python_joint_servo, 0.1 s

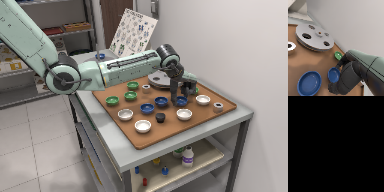R joints 27 22 75 18 -64 -31, 678 -216 34, 0 0 -100, 100 1 0, 35, tips 19 19 149, 19 93 150, 8 53 89, -13 49 80. Torso joints 760. Base. Camera -34 -709 562, 61 61 -51, 69 -72 -3
arm.servo_j([0.463, 0.383, 1.302, 0.312, -1.110, -0.533])
arm.gripper.move(0.035)
arm.move_thumb(0.019, 0.019, 0.149)
arm.move_index(0.019, 0.093, 0.150)
arm.move_middle(0.008, 0.053, 0.089)
arm.move_ring(-0.013, 0.049, 0.080)
torso.move(0.760)
base.move(0.000, 0.000, 0.000)

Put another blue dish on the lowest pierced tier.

arm.servo_j([0.463, 0.383, 1.303, 0.312, -1.110, -0.533])
arm.gripper.move(0.029)
arm.move_thumb(0.020, 0.026, 0.147)
arm.move_index(0.021, 0.085, 0.149)
arm.move_middle(0.008, 0.053, 0.087)
arm.move_ring(-0.013, 0.049, 0.077)
